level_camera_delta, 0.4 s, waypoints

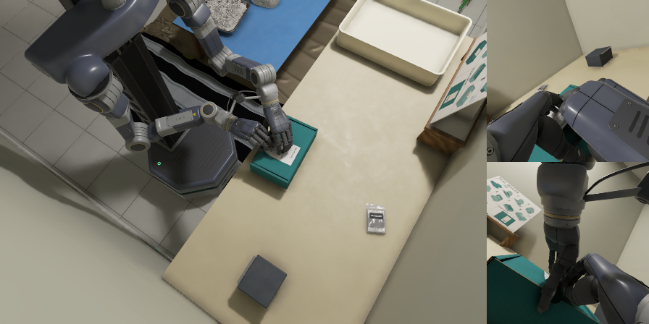R 14 1102 501, 70 57 -43, 49 -82 -30, 0, tips 14 42 124, 20 53 125, 4 54 124, -12 52 122, -28 52 109. L 26 1118 507, -8 94 -33, -51 25 82, 86, tips 15 4 124, 21 -98 125, 5 -98 124, -12 -98 121, -28 -97 106. Base. Camera 1194, -7 93 36, 100 7 0

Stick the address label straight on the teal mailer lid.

R500500500500500500500t501507498i500495498m500498499r501498499l500500500 L499513500503500503499t500500500i500500500m498501502r499501500l500499500 B500500500
